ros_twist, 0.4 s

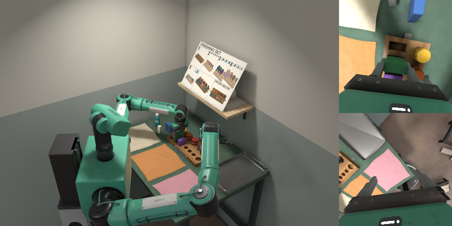R 534 68 266, 0 0 -100, 0 -100 0, 110. L 423 581 72, -7 14 -99, 87 49 1, 55. Base. Camera 299 -1094 1321, 3 84 -54, 100 -5 -1

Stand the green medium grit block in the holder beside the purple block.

right_twist: {linear: {x: 0.000, y: 0.000, z: 0.000}, angular: {x: 0.00, y: 0.00, z: 0.00}}
right_gripper: {position: 0.110}
left_twist: {linear: {x: -0.001, y: 0.001, z: -0.019}, angular: {x: 0.00, y: 0.00, z: 0.00}}
left_gripper: {position: 0.051}
cmd_vel: {linear: {x: 0.000, y: 0.000}, angular: {z: 0.000}}
